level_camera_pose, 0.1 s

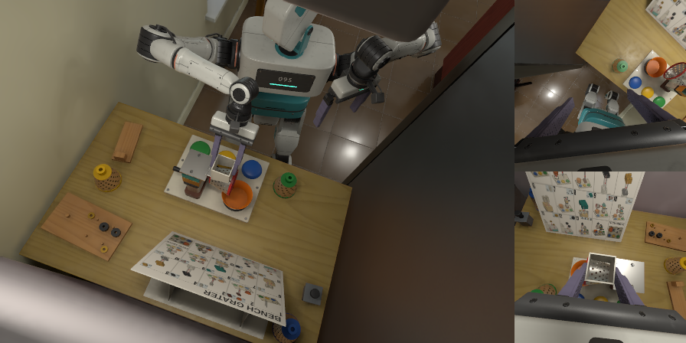R 18 931 427, -15 88 -45, -95 0 33, 59. L 349 812 567, 0 100 0, -89 0 -46, 128. Base. Camera 1171, 12 91 40, 99 -13 0
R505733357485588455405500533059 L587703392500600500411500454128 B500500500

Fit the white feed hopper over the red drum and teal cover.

R505733357484588455405499533047
